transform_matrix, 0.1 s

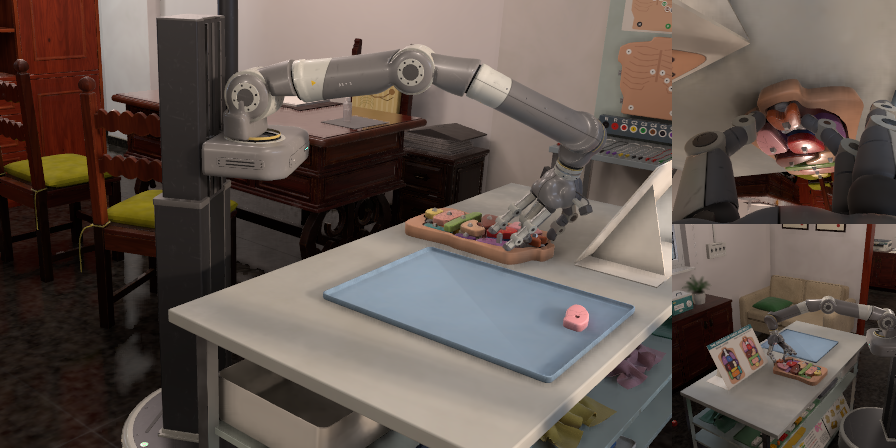R 762 31 877, -20 28 -94, -81 -58 0, 49, tips 0 -38 175, 30 115 165, 0 34 178, -30 118 163. Base. Camera 596 -1759 1450, -17 93 -31, 98 19 4
matrix: 0.549 -0.812 -0.199 0.762 -0.763 -0.583 0.279 0.031 -0.343 -0.002 -0.939 0.877; gripper: 0.049; thumb: 0.000 -0.038 0.175; index: 0.030 0.115 0.165; middle: 0.000 0.034 0.178; ring: -0.030 0.118 0.163
base: 0.000 0.000 0.000

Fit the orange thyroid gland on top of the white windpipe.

matrix: 0.603 -0.769 -0.210 0.757 -0.722 -0.639 0.266 0.026 -0.338 -0.009 -0.941 0.898; gripper: 0.051; thumb: 0.000 -0.039 0.175; index: 0.030 0.116 0.165; middle: 0.000 0.036 0.178; ring: -0.030 0.119 0.162
